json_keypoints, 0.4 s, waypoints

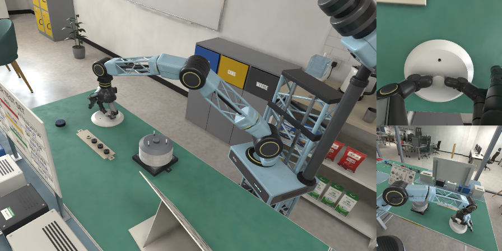R 748 -498 18, 0 0 -100, 42 -91 0, 24, tips 0 -26 156, 30 119 162, 0 21 158, -30 119 162. Base. Camera 904 725 826, -39 -72 -57, -91 40 12
{"arm": {"points": [747.5, -498.3, 138.1, 738.9, -478.0, 18.1, 757.1, -517.7, 18.1], "thumb": [0.0, -26.3, 156.1], "index": [30.3, 118.5, 162.2], "middle": [0.0, 20.7, 157.8], "ring": [-30.3, 119.1, 161.8]}, "base": [0.0, 0.0, 0.000]}

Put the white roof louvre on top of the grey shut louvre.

{"arm": {"points": [740.8, -480.6, 190.8, 735.6, -467.8, 70.8, 747.1, -493.1, 70.9], "thumb": [0.0, -19.3, 155.0], "index": [30.3, 105.8, 170.7], "middle": [0.0, 10.9, 155.0], "ring": [-30.3, 105.8, 170.6]}}
